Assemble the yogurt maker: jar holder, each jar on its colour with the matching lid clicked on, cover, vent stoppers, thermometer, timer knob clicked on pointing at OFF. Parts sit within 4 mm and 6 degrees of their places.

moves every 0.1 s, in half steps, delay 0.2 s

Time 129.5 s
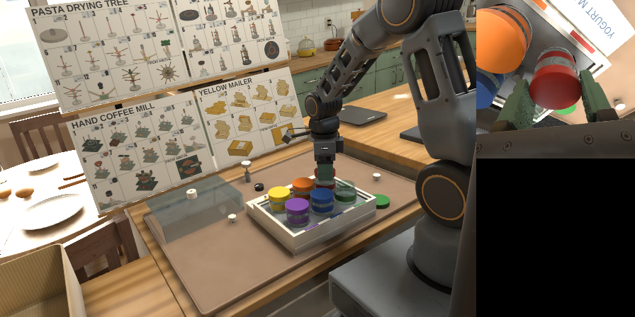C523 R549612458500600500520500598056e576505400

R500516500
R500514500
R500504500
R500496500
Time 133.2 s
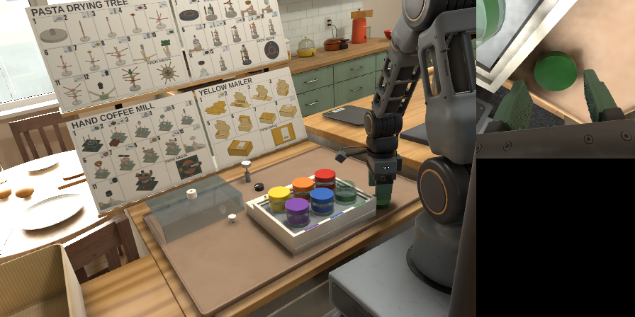C523 R584625450500600500511500599064e587505401

R502540501
R500534500
R500520500
hold
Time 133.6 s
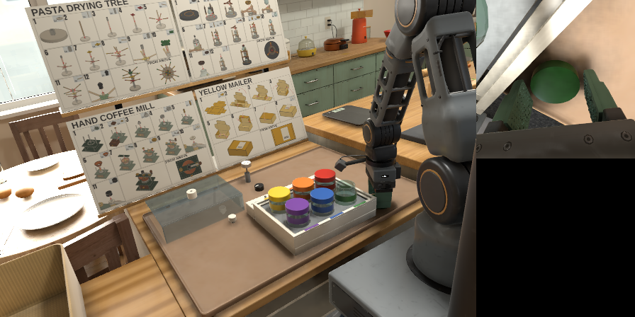C523 R584632450501600500510500599064e586508409

hold
R500498500500500500483
R500500500
hold
hold
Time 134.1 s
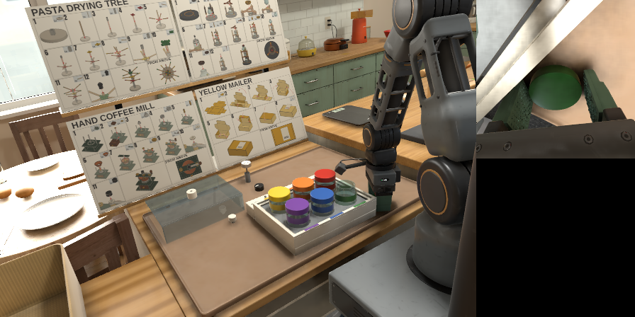C523 R584633450501600500510500599064e586509409

hold
hold
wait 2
R500476500
R500448500
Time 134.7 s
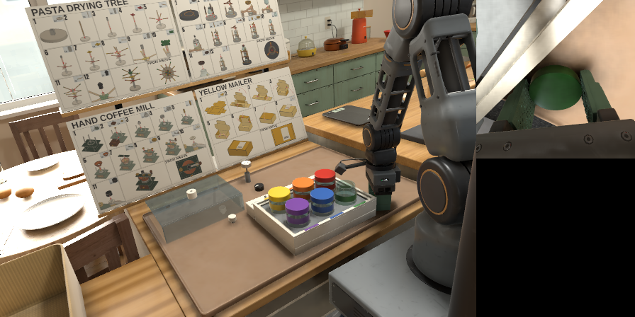C523 R584633450501600500510500599056e586509410

R495420496500502500500
R485404493500504500500
R460410486500508500500
R435424479499512502500
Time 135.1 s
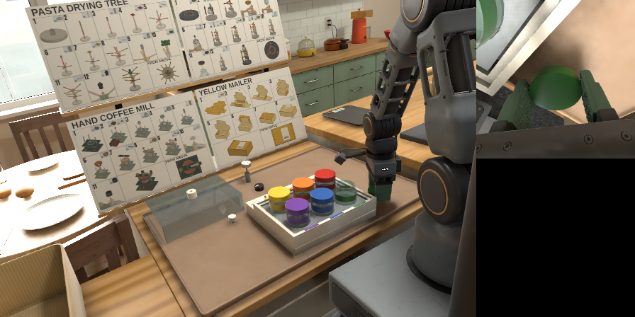C523 R582617449501600500512500599056e587502395

R414448473499516502500
R407474470499520502500
R421502474499516502500
R448522482499510502500
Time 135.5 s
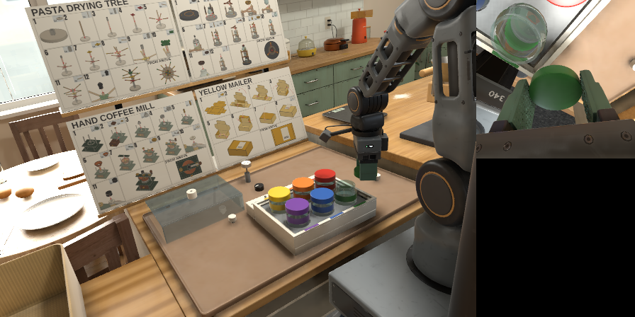C523 R568606445501600501521499598056e586500383

R476520491
hold
R500500500500502500500
hold
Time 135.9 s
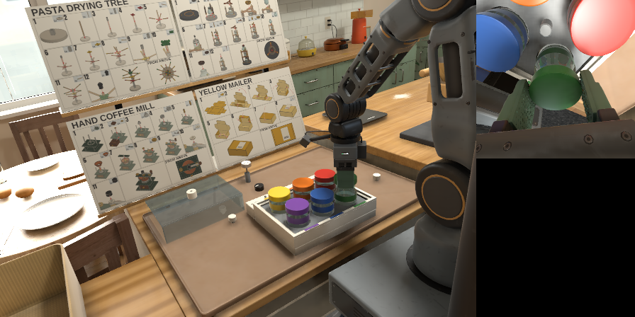C523 R559609441501600500527500596056e584500385

R500500500
hold
R500506500
R500512500
R500518500
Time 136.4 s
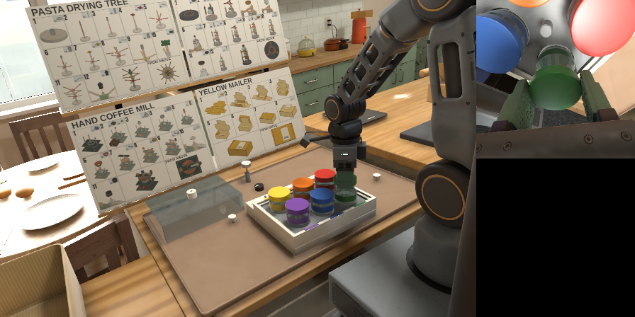C523 R559609441501600500528499596056e583500385

R500520500
R500522500
R500522500
hold
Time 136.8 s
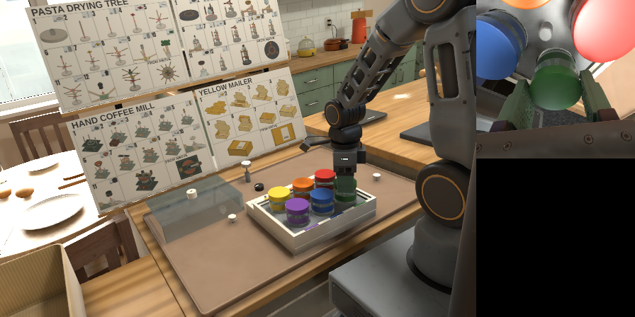C523 R559613441501600500528500596056e582501388

hold
R500504500
R500496500
R500494500
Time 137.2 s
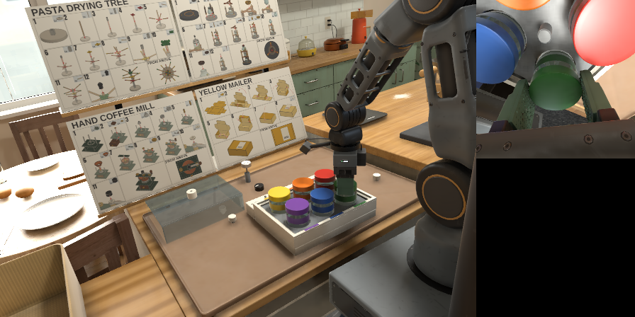C523 R559613441501600500528499596056e582501388

hold
hold
R500498500
hold
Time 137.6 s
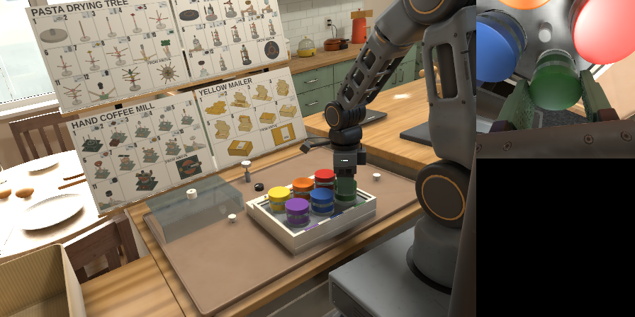C523 R559612441501600500528500596056e582501388

hold
R500502500
R500506500500500500510
R500506500500500500508
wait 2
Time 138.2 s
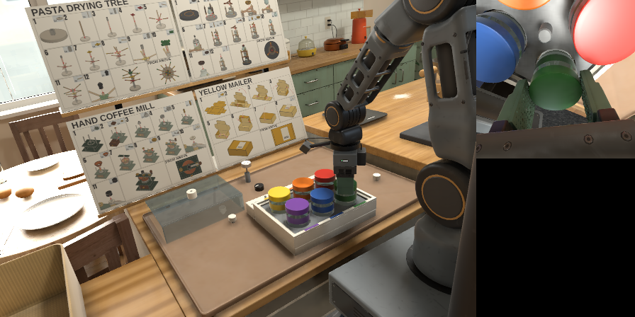C523 R559613441501600500528500596056e582501388

hold
hold
hold
hold
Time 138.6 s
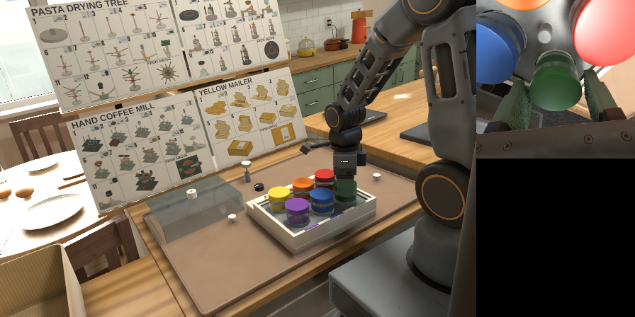C523 R559613441501600500528500596064e582501388

R494472501
R482448504500504500477
R446452511502512501500
R411470519502518504500
R393486523503522505500
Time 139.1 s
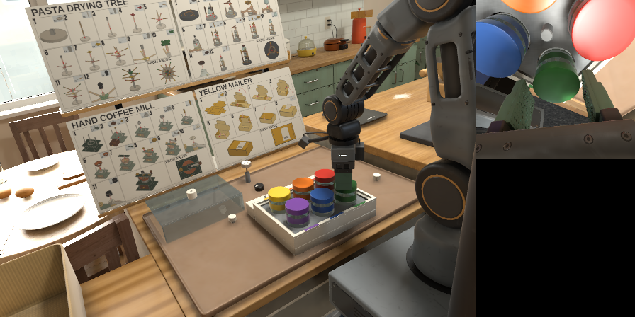C523 R556606442501600501531499595051e583500385

R389496522503524505500
R389502522503524505500
R387506523503524505500
R387504523502524507500
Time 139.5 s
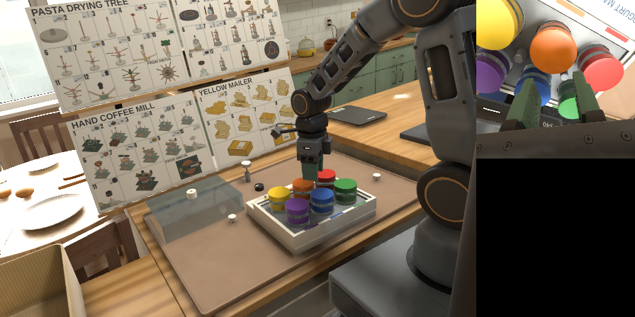C523 R533603447498600503546498589041e574503392

R387504523502524507500
R386504525503524505500
R387504523503524505500
R389504522505524507500
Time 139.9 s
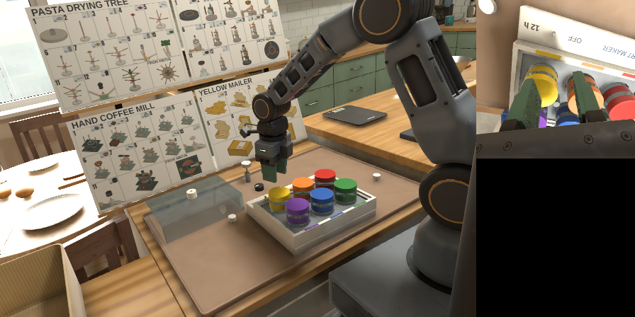C523 R508604452496600506561498579041e560510399

R387504523505524507500
R389504525503524505500
R389504525503524505500
R389506525505524507500
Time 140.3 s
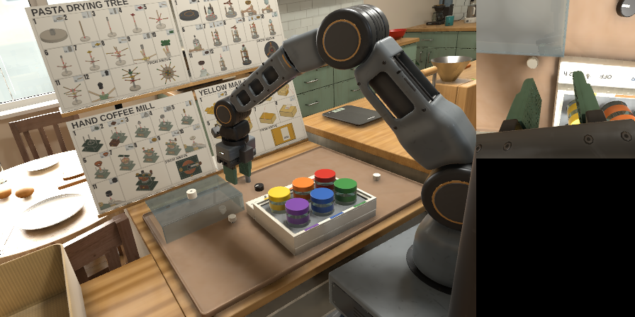C523 R484605456494599510575498566041e546521405

R390508523505524507500
R408514519503520505500
R435520515502514504500
R465514508
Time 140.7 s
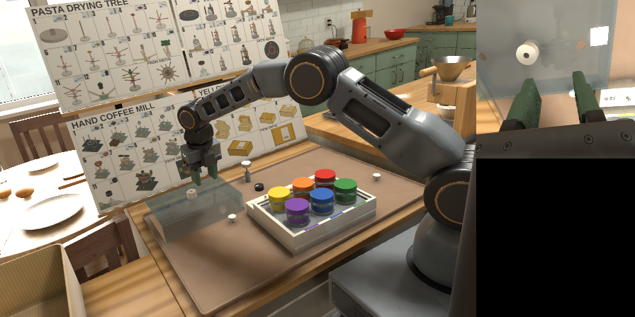C523 R461606461493599514585499552041e532539409

R489506504502502501500
hold
hold
hold
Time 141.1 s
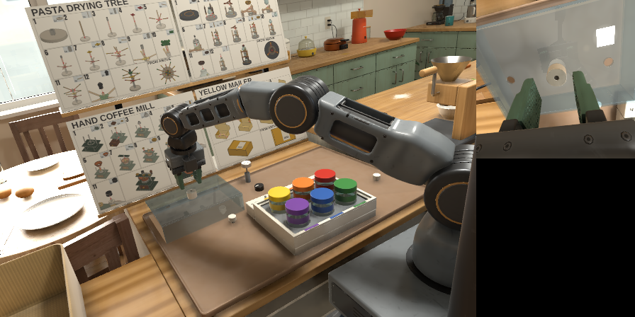C523 R454608463492598515588499548041e529545410

hold
R502500501
R500500503
hold
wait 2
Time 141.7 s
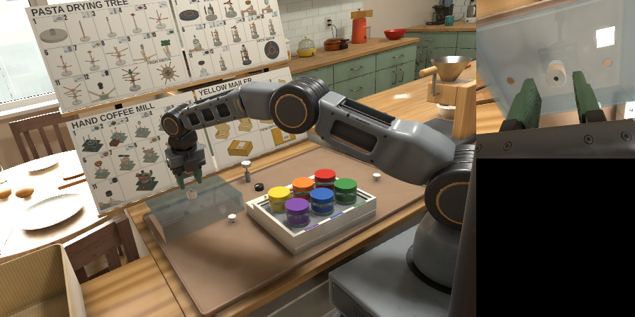C523 R454608463492598516588500548041e529545411

R498520503
R496538505
R496546505
R499538502
R500522500
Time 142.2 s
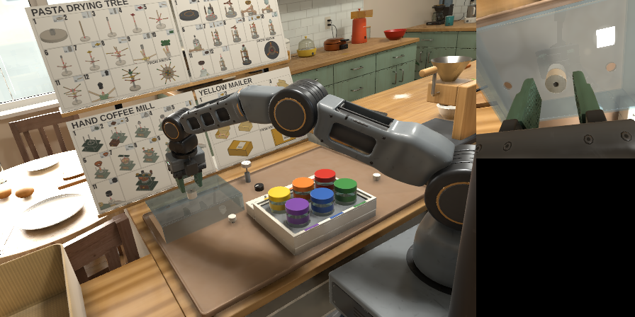C523 R454614464492598515588499548041e528549411

R500508500
hold
R500500500500500500478
hold
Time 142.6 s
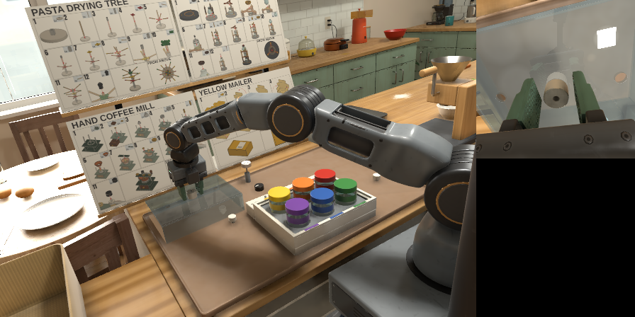C523 R453618464492598516588500548041e527550412

hold
hold
hold
hold
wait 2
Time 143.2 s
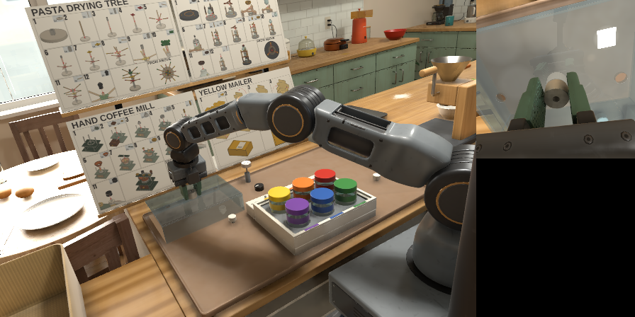C523 R453618464492598516588500548028e527550412

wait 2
R502480501
R502456501
R500424500
R501402498
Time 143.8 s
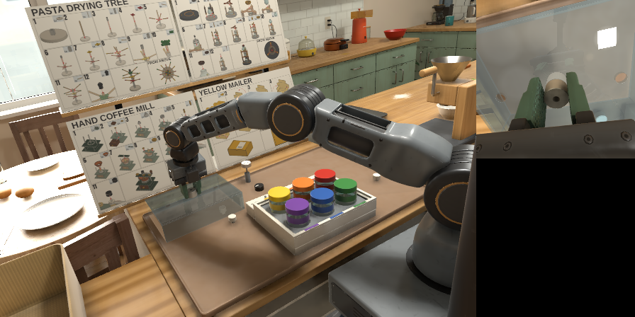C523 R454614464492598516588499548028e528548411

R511394496
R526400493
R554428486
R580454479
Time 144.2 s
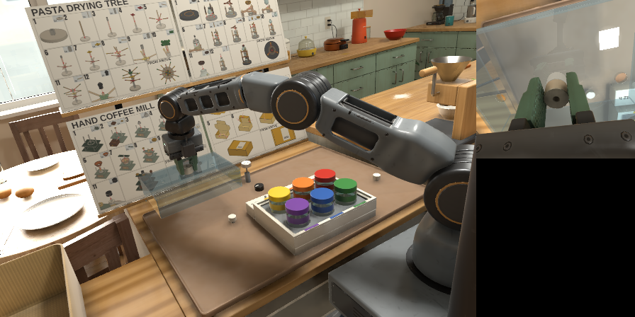C523 R456593463492598516588500548028e531540409

R598480476500502500500
R604494475
R602504474
R601504472
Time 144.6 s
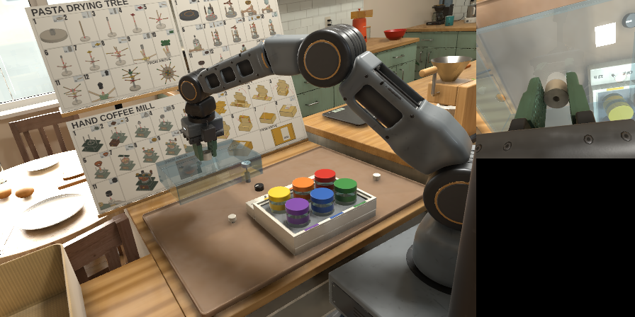C523 R476587458491598516588500547028e547518402

R602502474498502499500
R602502474
R602504474
R602504474500502497500
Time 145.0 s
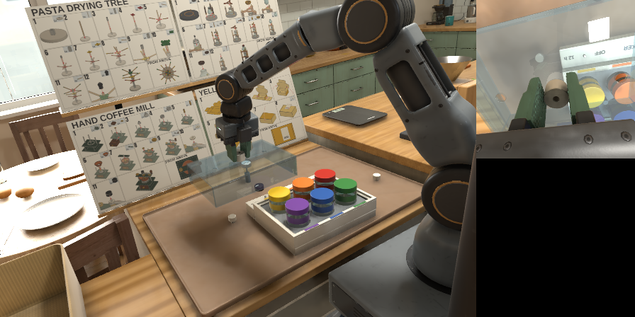C523 R498589452491598516588500547028e563507394

R602502474
R601502475
R600506477
R594512477500502500500
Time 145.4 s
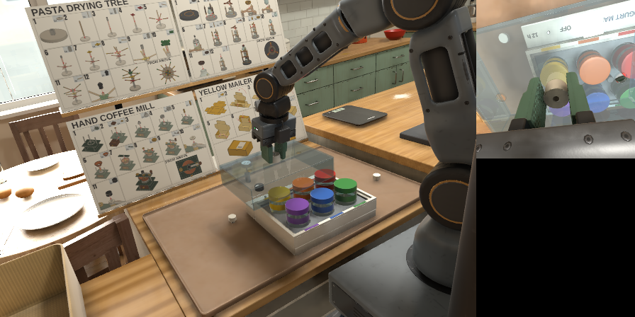C523 R520590447492598516589500546028e577501385

R570528482
R544544489
R520548498
R506542499
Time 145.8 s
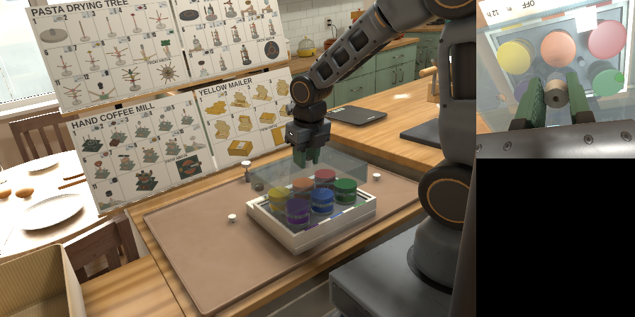C523 R536597442492598516589500545028e584500379

R500524500
hold
hold
hold
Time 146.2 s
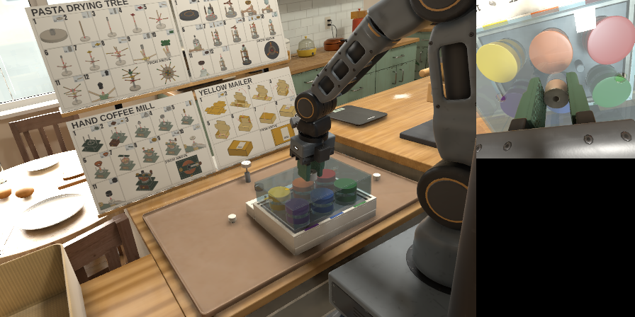C523 R537602442492598516589500546028e582500382

R500500500
R501504498
hold
R500500500
hold
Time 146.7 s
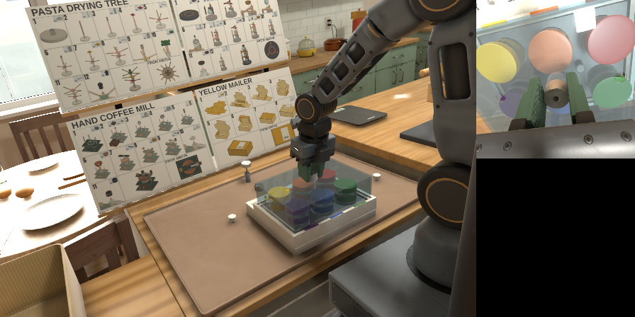C523 R537603442492598516589500546028e581500382

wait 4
R501498498
hold
hold
hold
R500508500
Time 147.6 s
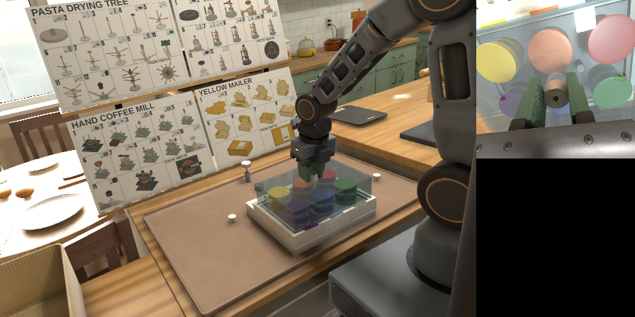C523 R537603442492598516589500546028e581500382

R500516500
R500512500498502499500
R500502500
R500500500500500500500
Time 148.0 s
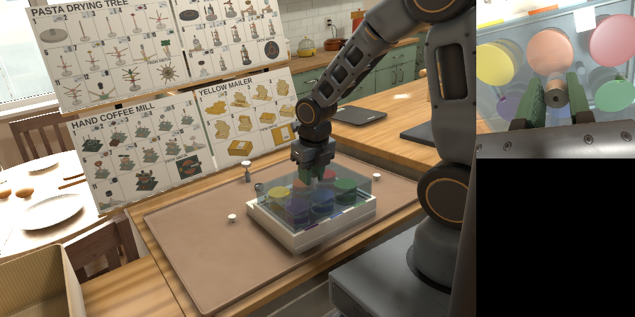C523 R537605442493599515589500545028e580501384

hold
R500502500500500500510
R500502500500500500506
hold
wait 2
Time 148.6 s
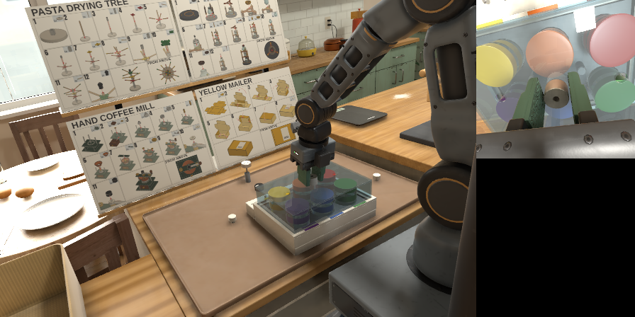C523 R537606442493599515589500545034e580501384

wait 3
R497474500
R487450500498500499503
R455450503497498498500
R421466507495498496500
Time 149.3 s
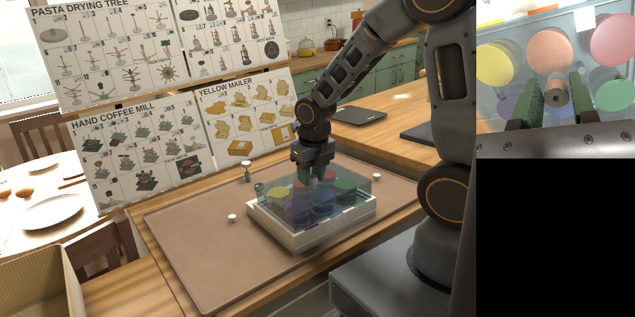C523 R536600442493599515589500545034e582500382

R401490509491498495500
R394506508490498497500
R391514509490498497500
R393514507492498497500
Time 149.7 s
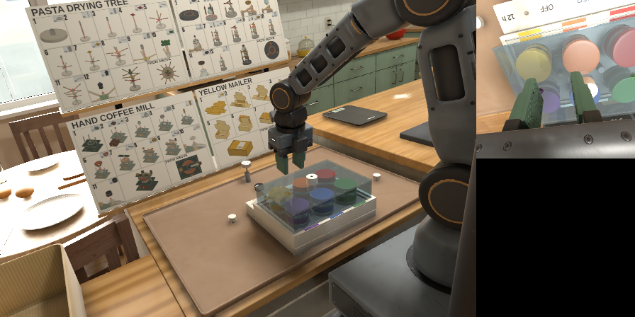C523 R519596444496599510589499546037e571503389

R394516508492498497500
R397520508492498497500
R411540506491498498500
R431562504493498499500
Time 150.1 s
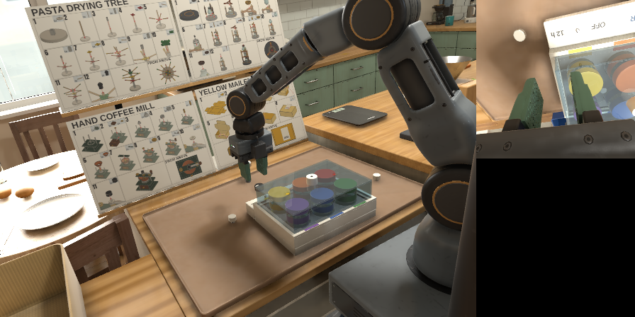C523 R496599445499600504588499547037e554512398

R461578505
R482586504
R494574501
R500556500500500500500
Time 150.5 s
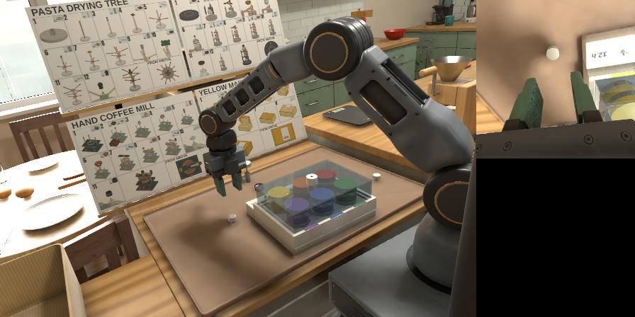C523 R483613446501600500588499548037e543523404

R500528500
R502508501
hold
hold
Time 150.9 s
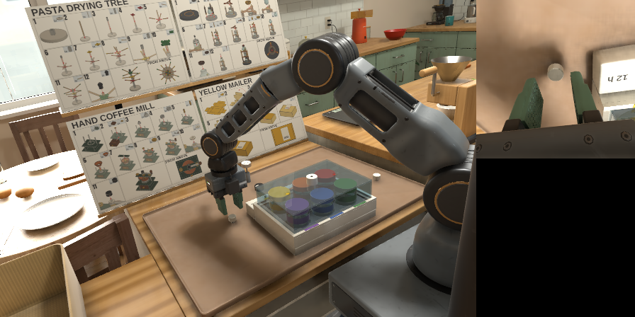C523 R482623446501600500588499548037e540526406

R500516500
R500532500
R500536500
R500530500
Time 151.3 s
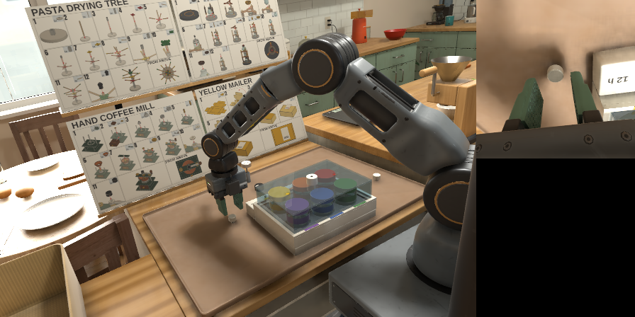C523 R483626446501600500588500548037e539528407

R500520500
hold
hold
R500498500502500501479
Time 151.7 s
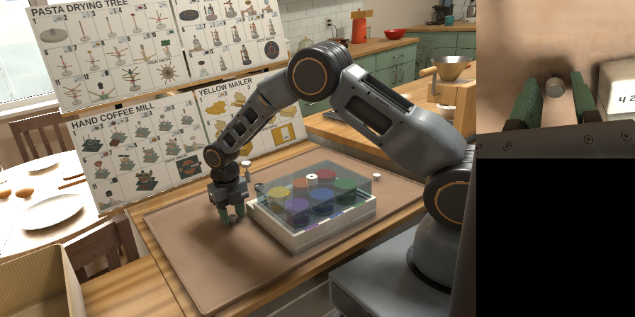C523 R482631446500600500588500548037e538530408

hold
hold
hold
hold
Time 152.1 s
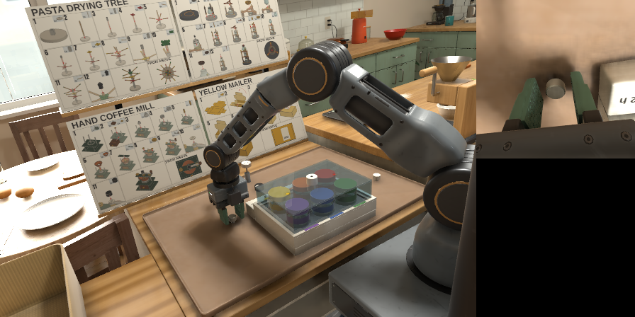C523 R482631446500600501588500548037e538529407

hold
hold
hold
R500500500500500500493
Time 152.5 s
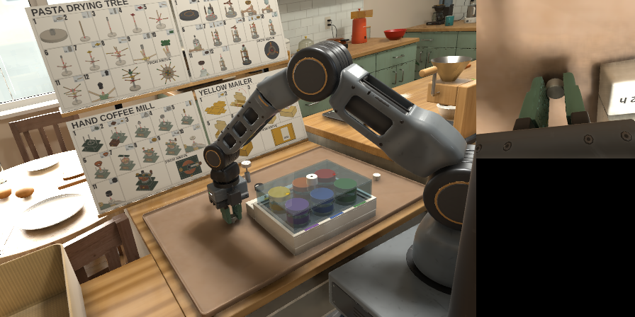C523 R482631446500600501588500548021e538529407

R500500500500500500504
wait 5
R501480498
R501456498
R500428500
R502410501
R510400497
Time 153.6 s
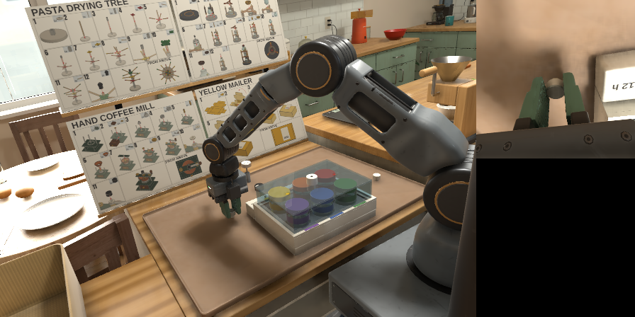C523 R482622446500600501588500548021e541525405

R525402491
R552424480
R576452471
R593476466
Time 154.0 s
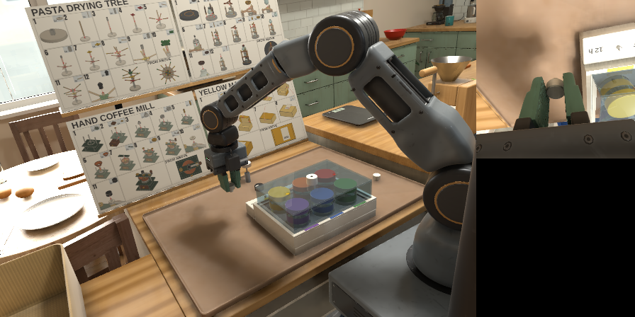C523 R488602444500600501588500548021e551515399

R598492466
R600500464
R596504466
R575514473
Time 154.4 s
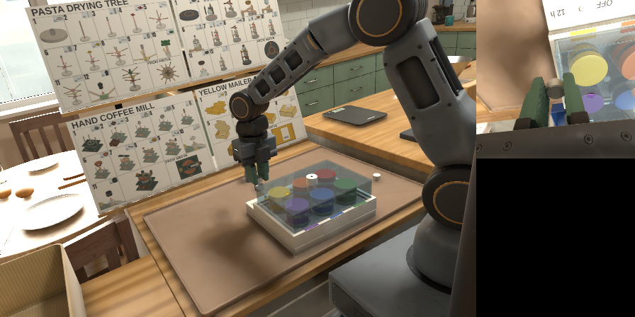C523 R509599436499600501588500548021e566505391

R549520483
R525516491
hold
hold
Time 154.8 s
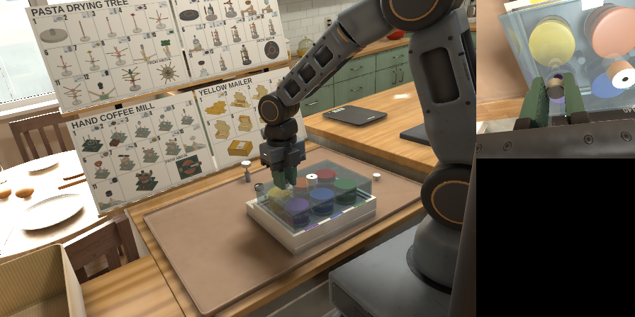C523 R520602432500600501588500548021e573502387

hold
R500506500
R500512500
R500514500
R500514500
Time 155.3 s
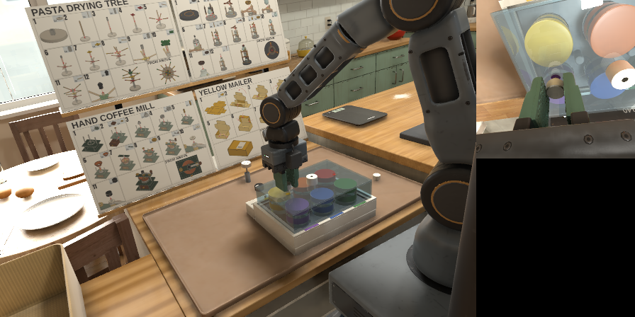C523 R521603432500600501588500548021e572503387

R501514498
R500516500
R499508502
hold
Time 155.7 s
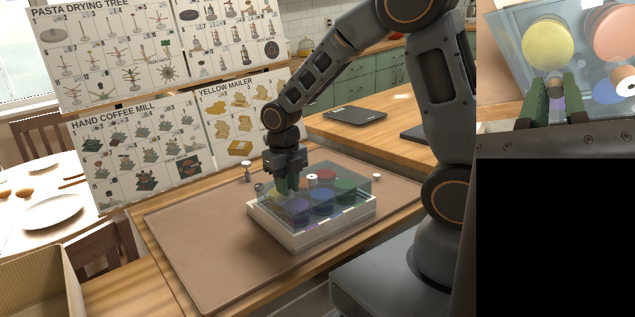C523 R521606432500600501588500548021e571503388

hold
R500502500500500500510
R500502500500500500508
hold
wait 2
